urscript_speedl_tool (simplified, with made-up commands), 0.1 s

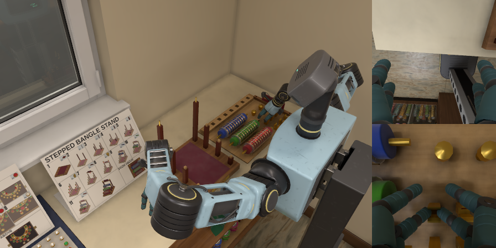R 416 1128 1321, -27 93 26, 69 0 72, 30, tips 19 -23 131, 19 23 131, -19 12 128, -19 -12 128. L -84 918 664, 0 100 0, 65 0 76, 112, tips 19 66 131, 19 -66 131, -19 -66 131, -19 66 131. Base. Camera 1174, 0 66 75, 100 0 0

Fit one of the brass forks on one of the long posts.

right: speedl(in_tool([0.014, -0.001, -0.032, 0.00, 0.00, 0.00]), a=5)
right: rq_move(187)
right: set_thumb([0.000, 0.000, 0.000])
right: set_index([0.000, 0.000, 0.000])
right: set_middle([0.000, 0.000, 0.000])
right: set_ring([0.000, 0.000, 0.000])
left: speedl(in_tool([0.000, 0.000, 0.000, 0.00, 0.00, 0.00]), a=5)
left: rq_move(0)
left: set_thumb([0.000, 0.000, 0.000])
left: set_index([0.000, 0.000, 0.000])
left: set_middle([0.000, 0.000, 0.000])
left: set_ring([0.000, 0.000, 0.000])
set_base([0.000, 0.000, 0.00])
